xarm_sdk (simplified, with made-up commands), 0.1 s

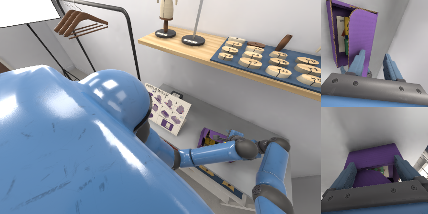R 634 -71 928, -16 29 -94, -88 -47 1, 93. L 545 44 1080, 56 30 -77, 68 38 63, 45. Base. Head 54 52. Camera 68 62 1683, 36 51 -78, 81 -58 0
right.set_servo_cartesian([633.7, -70.7, 928.2, 179.7, 19.6, -62.2])
right.set_gripper_position(842)
left.set_servo_cartesian([545.2, 44.3, 1080.1, 140.6, 0.2, 118.8])
left.set_gripper_position(411)
base.move(0.0, 0.0, 0.0)
head.move(54.5, 51.5)

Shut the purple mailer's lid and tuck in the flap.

right.set_servo_cartesian([634.7, -70.9, 914.2, 180.2, 18.8, -62.1])
right.set_gripper_position(850)
left.set_servo_cartesian([540.3, 40.1, 1055.4, 145.1, 0.2, 118.9])
left.set_gripper_position(413)
